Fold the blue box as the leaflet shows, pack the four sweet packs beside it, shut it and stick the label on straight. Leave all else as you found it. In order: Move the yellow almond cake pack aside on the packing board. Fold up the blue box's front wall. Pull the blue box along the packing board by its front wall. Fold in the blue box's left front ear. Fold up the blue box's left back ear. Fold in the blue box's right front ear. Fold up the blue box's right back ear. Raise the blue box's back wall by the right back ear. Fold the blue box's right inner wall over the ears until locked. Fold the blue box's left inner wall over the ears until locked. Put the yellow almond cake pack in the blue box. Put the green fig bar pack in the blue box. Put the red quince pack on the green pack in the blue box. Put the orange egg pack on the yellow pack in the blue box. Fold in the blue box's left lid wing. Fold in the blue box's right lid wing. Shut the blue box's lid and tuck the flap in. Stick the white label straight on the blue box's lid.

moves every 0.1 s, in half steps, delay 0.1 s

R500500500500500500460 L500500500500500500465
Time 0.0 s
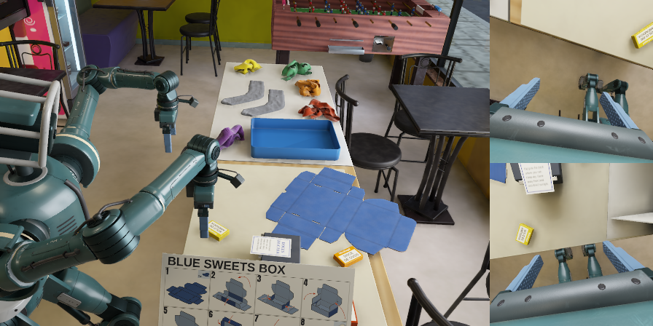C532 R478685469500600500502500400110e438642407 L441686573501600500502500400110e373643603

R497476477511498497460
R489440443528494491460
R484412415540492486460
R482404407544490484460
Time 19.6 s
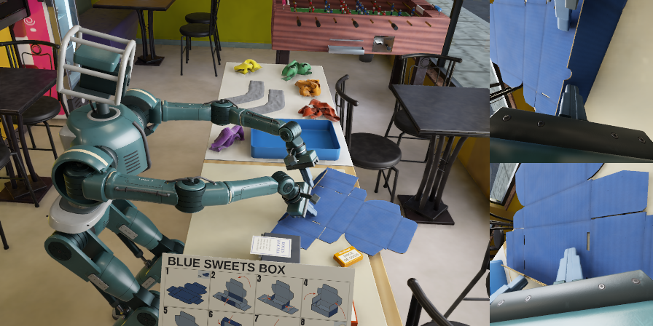C532 R565735539558577525474547416000e466683495 L565726571540589476424547545000e482683627

L480462514
L494488506500500500500
hold
hold
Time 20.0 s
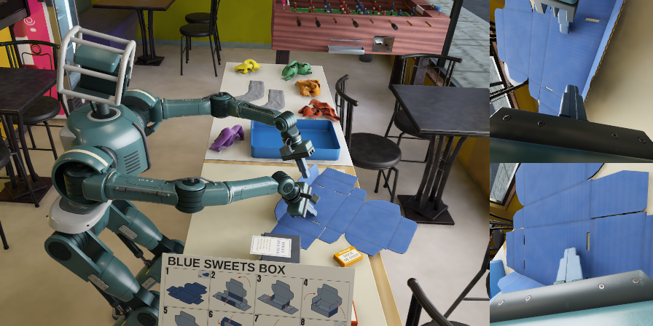C532 R565735539558577525474547416000e466683495 L561718573541588476424547545000e481678634

hold
hold
L507506499
L510510499
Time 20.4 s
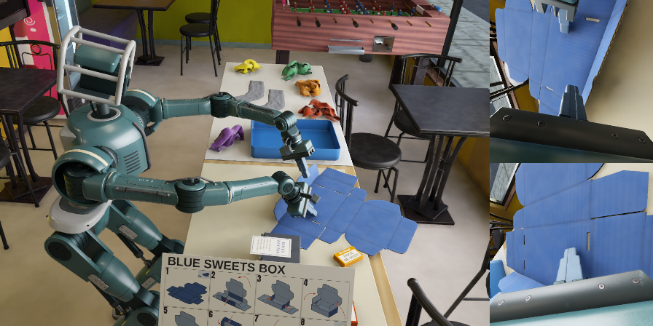C532 R565735539558577525474547416000e466683495 L561718573541588476424547545000e481678634

hold
hold
hold
R489496480492504514500 L476502521507504511532
R478452458485510522500 L453504538513506521500
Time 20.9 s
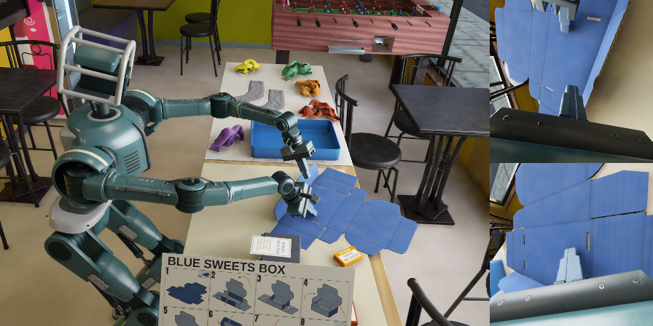C532 R565735539558578525474547416000e466681495 L561719573540588476424547545000e481678634

R472410440483514525500e495424485 L465520529511504518500
R473386450486512520500e495420497 L495540501
R484428468490508513500 L515562490
R494476487 L520560489500500500472
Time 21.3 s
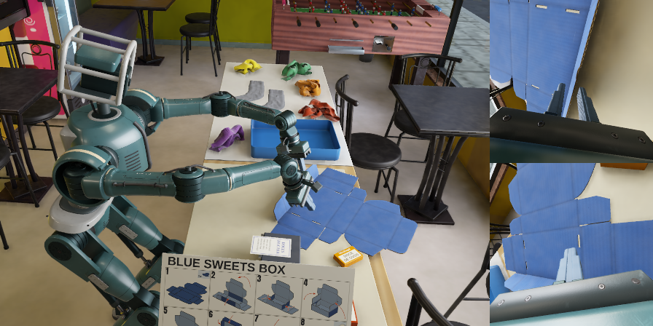C532 R559718529547588513460533414000e465668493 L557725577531593481421536550032e481680634

L513536494500500500500
L504514498
hold
hold
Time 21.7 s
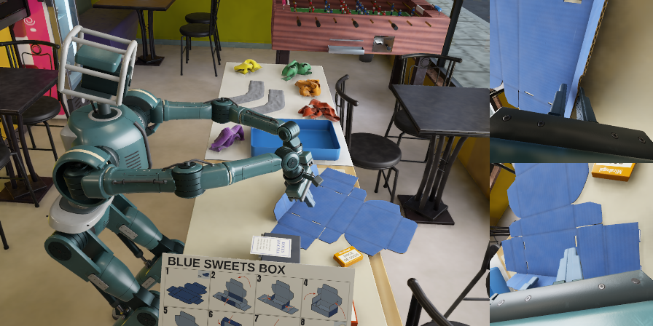C532 R559717529546588512459532414000e465668493 L559731576530593481421536550009e482683632

hold
hold
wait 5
R497500501 L496498500500498500500
R477500501501496503500 L471492498502482501500
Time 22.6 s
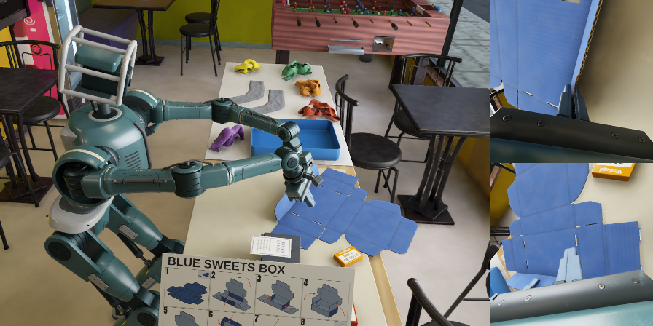C532 R559717529546588512459532414000e465668493 L559731576530593481421536550003e482683632

R454500499501494505500 L447484495501466503500
R439500498503492506500 L433482492502456504500
R438502499503490506500 L432486491502458504500
R439502498503490506500 L429494496502472504500e493486528
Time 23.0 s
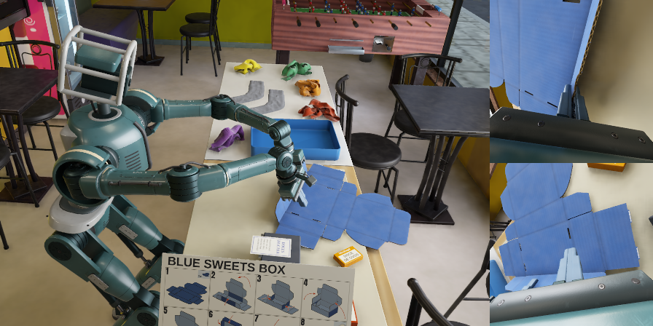C532 R550717529542589515462532413000e462665481 L548728575533594489411535530003e480680638

R439502498502492508500 L426498504500490504500
R440500500502492508500 L423500509500498504500
R440498500501490505500e482484460 L423500509500500504500
R440502500503490506500e481486461 L424500508501500505500
